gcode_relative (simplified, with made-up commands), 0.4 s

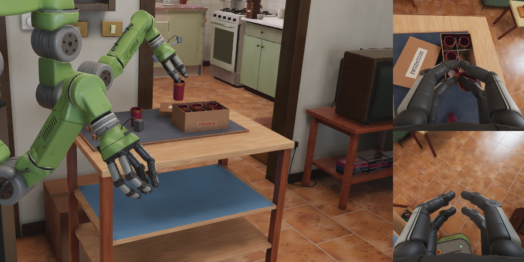R 512 -208 143, 62 -10 -78, -20 -98 -2, 10, tips 18 -13 147, 18 13 146, -18 13 146, -18 -13 146. L 361 640 200, 59 14 -80, 47 -86 20, 0, tips 18 7 145, 18 -6 145, -18 -8 146, -18 8 147. Base. Camera 824 -1128 618, -20 92 -33, 97 23 6

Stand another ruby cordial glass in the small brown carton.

T1 G91 G1 X0.0 Y0.0 Z0.0 A0.0 B0.0 C0.0 S10.0
T2 G91 G1 X71.8 Y3.1 Z0.5 A-0.1 B-0.2 C-20.7 S0.0
